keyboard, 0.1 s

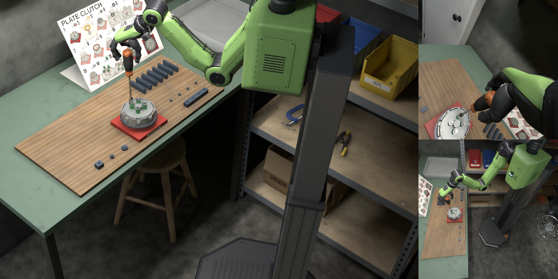R -233 1154 1607, 2 100 7, -96 0 28, 52, tips 15 13 124, 24 81 126, 6 80 126, -10 40 66. Base. Camera 2317, 3 69 73, 100 -4 0

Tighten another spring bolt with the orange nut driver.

> i2 q3 l1 x1
